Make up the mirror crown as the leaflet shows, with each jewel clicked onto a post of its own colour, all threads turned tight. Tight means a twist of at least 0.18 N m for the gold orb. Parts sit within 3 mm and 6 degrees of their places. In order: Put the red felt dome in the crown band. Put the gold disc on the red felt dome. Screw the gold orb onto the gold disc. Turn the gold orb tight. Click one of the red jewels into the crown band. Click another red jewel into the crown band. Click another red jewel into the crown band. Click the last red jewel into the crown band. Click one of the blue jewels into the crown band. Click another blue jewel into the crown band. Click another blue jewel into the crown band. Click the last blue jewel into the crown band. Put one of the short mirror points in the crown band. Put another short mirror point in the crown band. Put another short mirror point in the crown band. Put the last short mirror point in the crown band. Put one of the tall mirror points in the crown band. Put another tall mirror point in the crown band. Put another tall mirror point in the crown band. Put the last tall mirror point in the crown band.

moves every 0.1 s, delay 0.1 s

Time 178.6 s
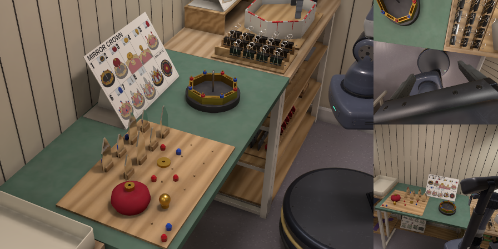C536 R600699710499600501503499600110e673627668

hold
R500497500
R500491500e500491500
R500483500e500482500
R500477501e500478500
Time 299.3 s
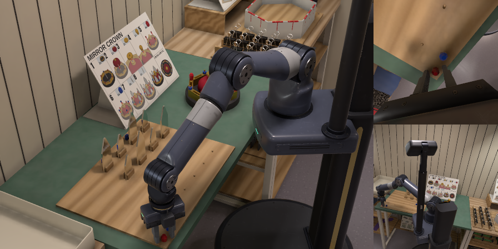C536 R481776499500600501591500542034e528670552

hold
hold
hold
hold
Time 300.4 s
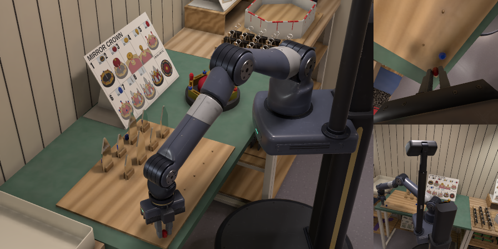C536 R482771500500600501591500542017e529665553

R509484548500498500500
R510489554
R511492554500499500500
R511493554500498500500
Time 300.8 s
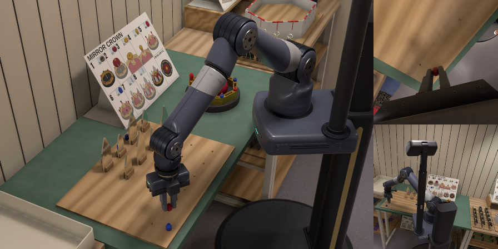C536 R486763522499600500590500544017e532645567

R512493555
R513494555501499500500
R513494554501498500500
R513493555
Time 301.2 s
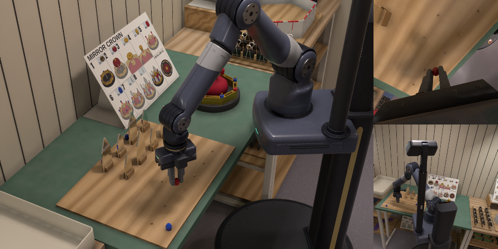C536 R490761543499600500589501545017e533636576

R514493554500499499500
R515494554500498499500
R516494554
R516493553501499500500
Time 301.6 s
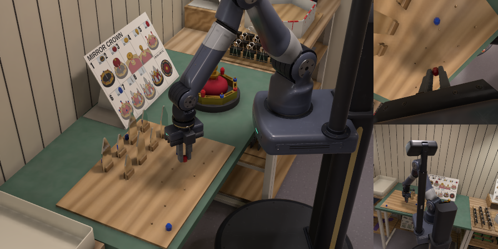C536 R496758567500600500588500548017e536628589

R517493554501498500500
R518494553
R519494553500499500500
R520494551500499500500
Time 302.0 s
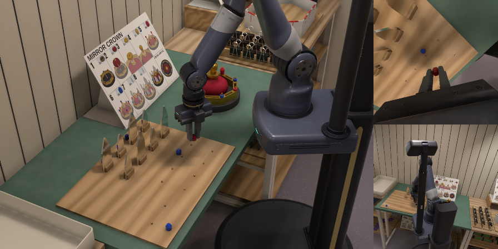C536 R504755590500600500587500550017e541621602

R521493552501498500500
R521493552
R521494551501499500500
R522494550501499500500
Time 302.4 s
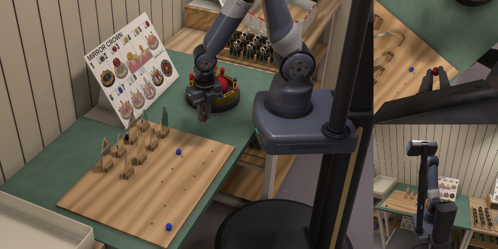C536 R513753613500600500586500552017e548617615

R523494551500498500500
R524494551
R524494551501499499500
R524494550501498499500
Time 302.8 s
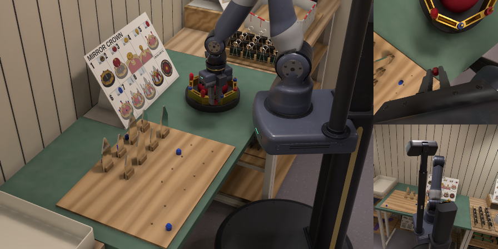C536 R524750635499600499584501554017e557614625

R525494550501498500500
R525494550501498500500
R525495549
R523500546501499499500
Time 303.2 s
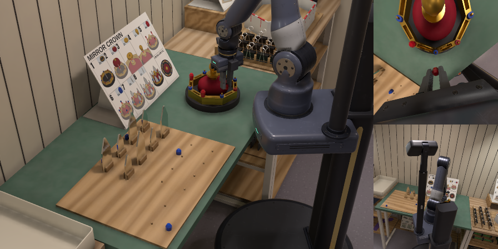C536 R536747659499600500583501556017e566613635

R520507540501499499500
R513513528
R506516514
R502515505
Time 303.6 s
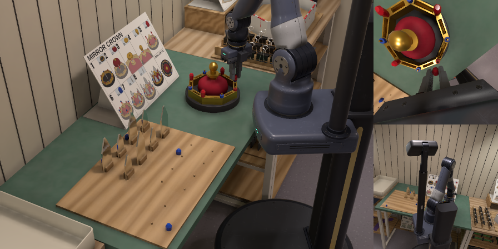C536 R544751674500600500582500557017e564616645

R500512502
hold
hold
R500500500
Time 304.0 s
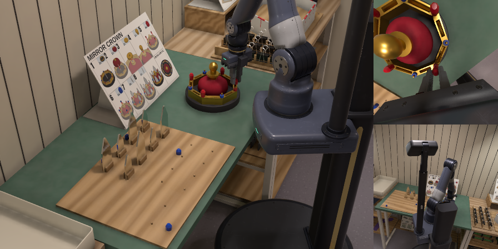C536 R544755674500600501582500557017e562618648

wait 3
R500500499
hold
hold
R500500500
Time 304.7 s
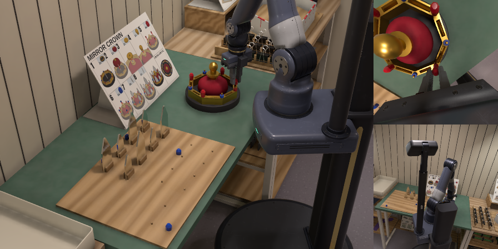C536 R544755674500600501582500557017e562618649

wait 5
R500504500
R500508500
R500509500
R501508499
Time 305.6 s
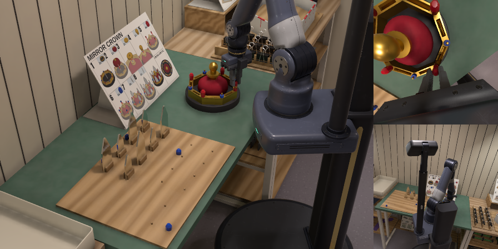C536 R544758674500600500582500557017e561619650

R501509500
R500511500
R500511500
R500513500
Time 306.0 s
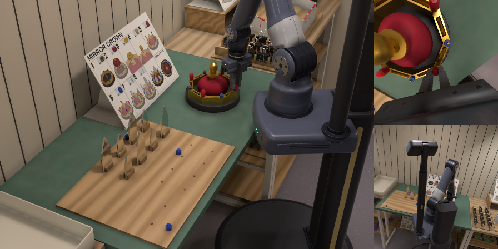C536 R544761674500600501582500557017e558621654

R500514500
R500511500
R500507500
R500503500
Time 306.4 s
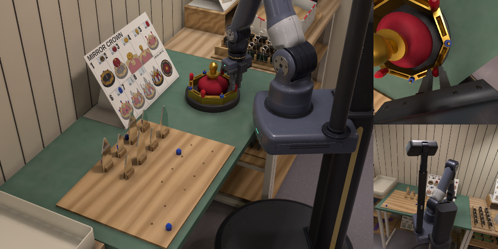C536 R544762674500600501582500557017e558622655

R500500500
R500497500
R500496500
hold
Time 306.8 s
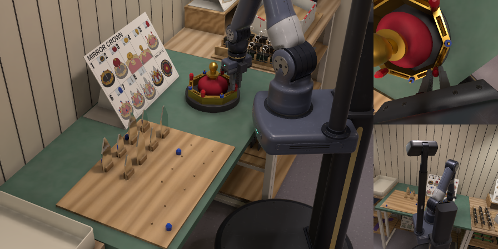C536 R544762674500600501582500557017e558622654

hold
hold
R500497500500500500513
hold
hold
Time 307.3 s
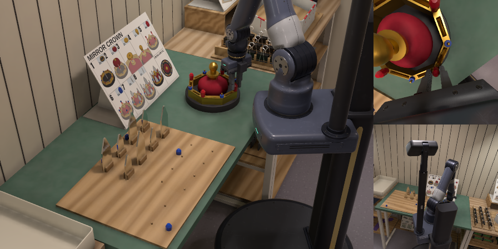C536 R544761674500600501582500557030e558621654

hold
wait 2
R500494499
R500488498
R496483493
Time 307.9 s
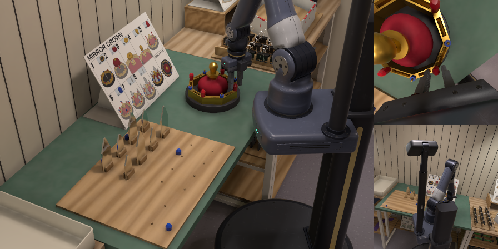C536 R544759674500600501582500557030e559620653

R490480485500499500504
R482485472500498500500
R476493461500497500500
R472499457500497500500
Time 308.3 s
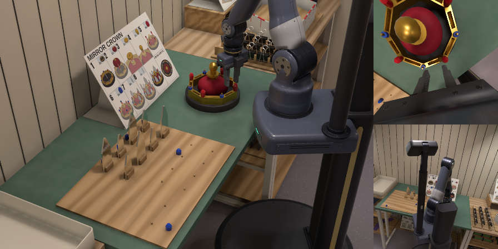C536 R538752665500600501581500558034e562616642

R471502456499497500500
R471503456499497500500
R470503455500496501500
R470504454500496501500
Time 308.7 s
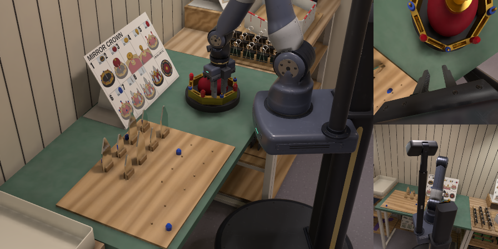C536 R525753646500600501578499562034e555616632

R471504455499497500500
R470504455499497500500
R470504454499497501500
R471503455499497501500
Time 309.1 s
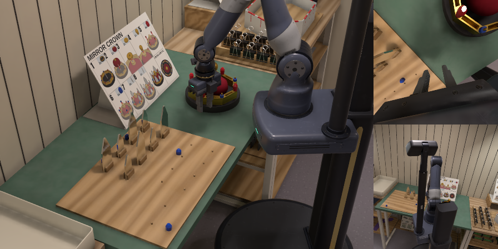C536 R512754625500600502575499566034e546618622

R470503455499497500500
R470505455499497500500
R470507455499497501500
R474511461499497500500
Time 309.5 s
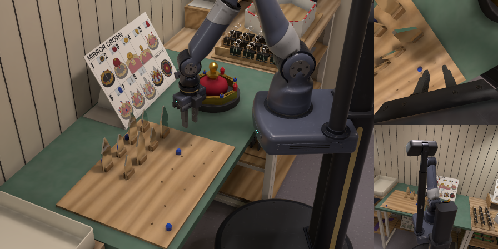C536 R497757603500600501571499570034e537623609

R479516469499498500500
R487519481
R495518493
R499514499
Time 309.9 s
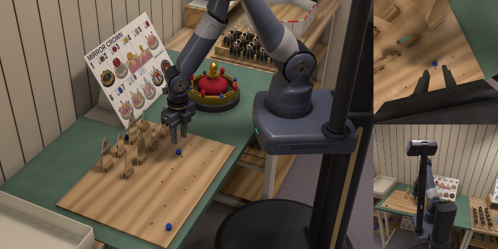C536 R491763594500600501570499571034e530629603

R500511500
hold
R501502501
R501500501
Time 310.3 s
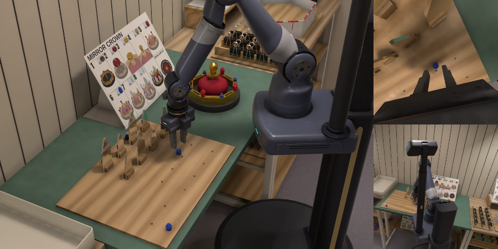C536 R491767594500600501570500571034e526632602

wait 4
R501499501
hold
hold
hold
R500504501
R500509501500499500500
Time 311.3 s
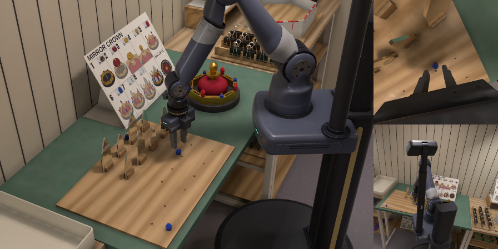C536 R491767594500600501570500571034e526632602

R500514501
R500517500
R501515500
R501510501
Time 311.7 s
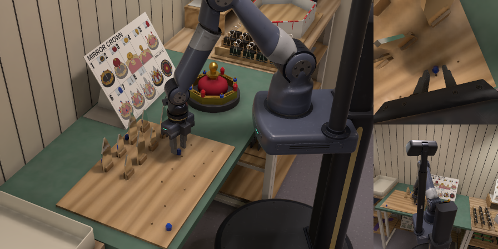C536 R491775594500600501570500572034e521637601

R501504501
hold
hold
R501499500500500500466
hold
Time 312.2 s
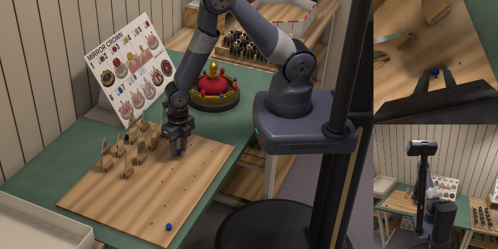C536 R491776594500600501570500572034e520638601

R500500501
hold
hold
hold
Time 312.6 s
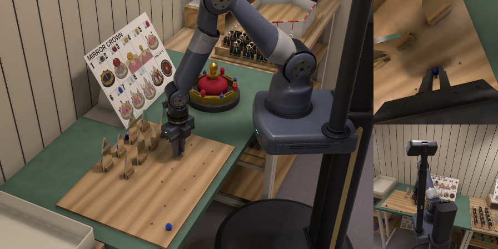C536 R491776594500600501570500572017e520638601

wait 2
R501495501
R501488502
R503480508
R504475517500499500500
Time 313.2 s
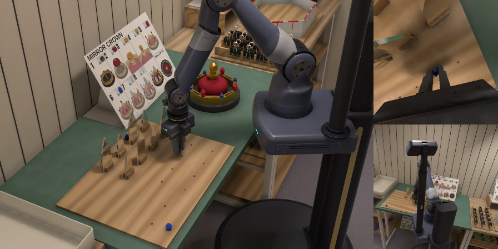C536 R491772595500600501570500572017e522636601

R507476531500494500500
R510479543500488500500
R511484550500485500500
R511488550500485500500
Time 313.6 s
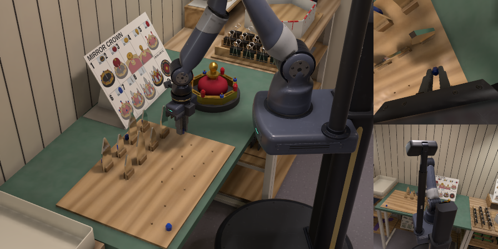C536 R494762609499600500560500580017e529628610

R511489550500485500500
R512489551501485500500
R512489551501485500500
R512489551500486500500
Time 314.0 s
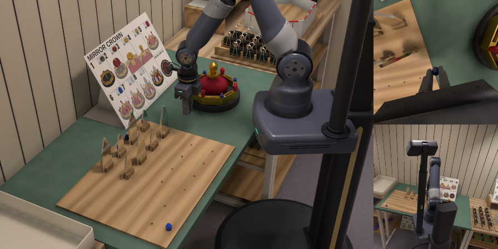C536 R500757634499600500538500593017e537623626

R511489551500486499500
R511489551501486499500
R511490551501487500500
R511489551501487500500
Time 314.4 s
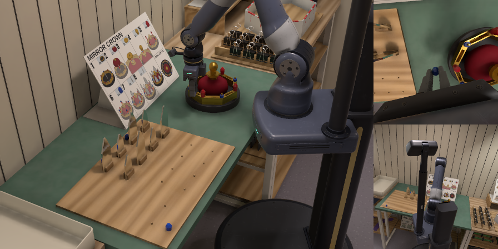C536 R505752657500600500518500598017e544621637

R511490551501486500500
R510490551501485500500
R510491551500485500500
R510491551500485500500
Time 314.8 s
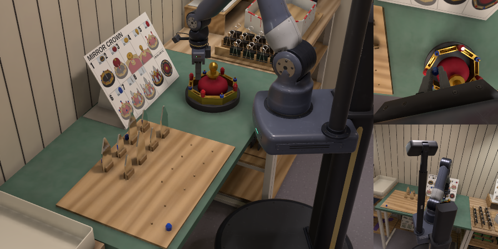C536 R509748676499600500499500600017e548621644

R511493552501485500500
R511496551501485500500
R509503543501489500500
R507511534501493500500
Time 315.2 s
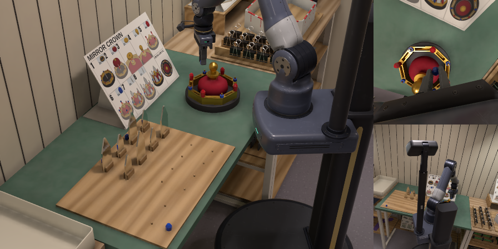C536 R514746699499600500477500597017e551624654

R504516521
R502517509
R501514502
R501510500500500500500
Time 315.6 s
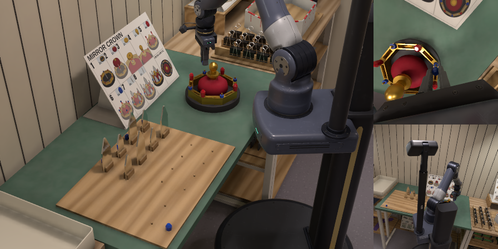C536 R516753706500600501473499596017e549629662

R500505499
hold
hold
hold
hold
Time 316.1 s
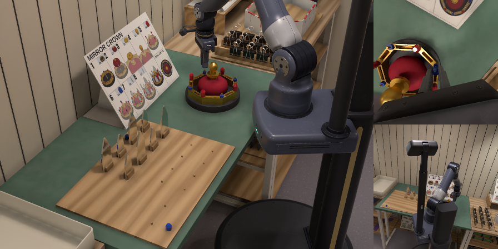C536 R516755706500600500473499596017e548631663

hold
R500500499
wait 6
R501502500
R502506500
R502507500
R501507500
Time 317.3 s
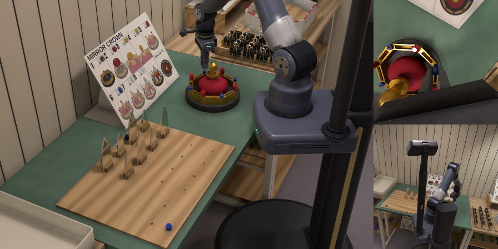C536 R516757706500600500473500596017e548631664

R501507500
R501507500
R500508500
R500510499
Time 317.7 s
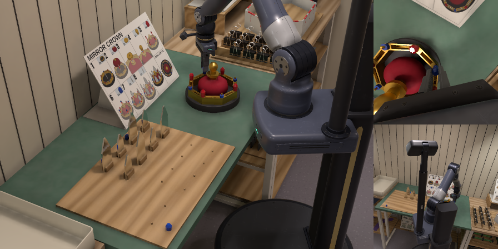C536 R516760707500600500473500596017e547634666

R500511499
R501513499
hold
hold
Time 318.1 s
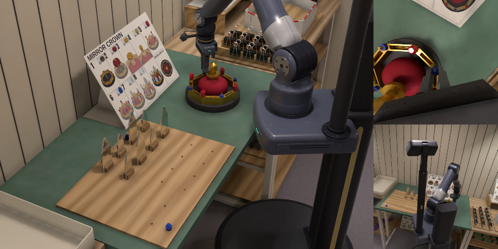C536 R516761706499600501473499596017e546634666

R501509499
R501506499
R501502499
R501500499
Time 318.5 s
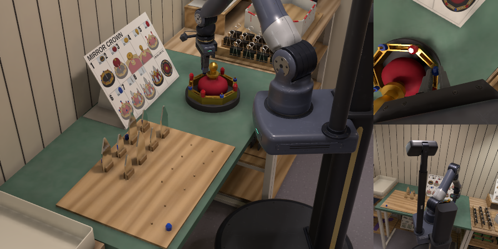C536 R516761706499600501473499596017e547634666

R501499499
hold
hold
R500498500
R500497500
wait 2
R500497500500500500513
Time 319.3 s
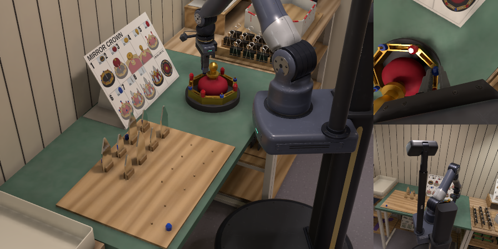C536 R516761706500600500473499596017e547634666

hold
R501497499
hold
hold
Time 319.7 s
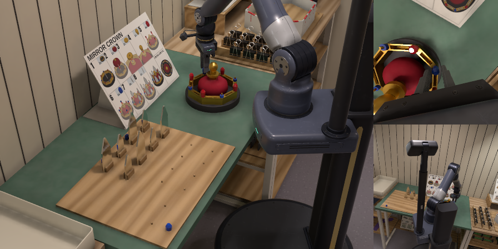C536 R516760706500600500473499596030e547633666

hold
R500494500
R499487498
R494480492
R488476483500502500504
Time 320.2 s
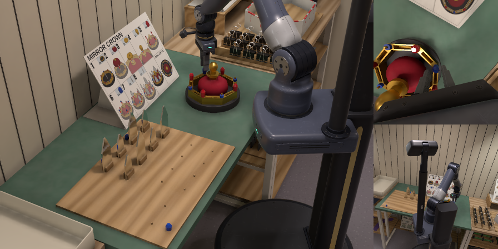C536 R515755705500600500473499596030e548630663

R479478472500506499500
R472484462499511498500
R468489457498514498500
R467491456499514498500
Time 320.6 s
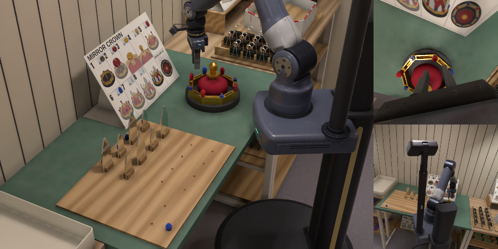C536 R503747690502600499487501599034e545626652

R467492457499513498500
R467492457499513498500
R467493457499513498500
R467493458498512498500
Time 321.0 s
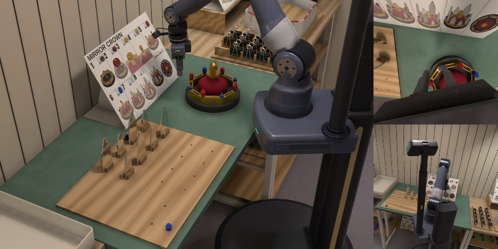C536 R490744673504600498505502600034e540626645

R467493457498512498500
R467493457499512498500
R467494457499512498500
R468496458499512498500
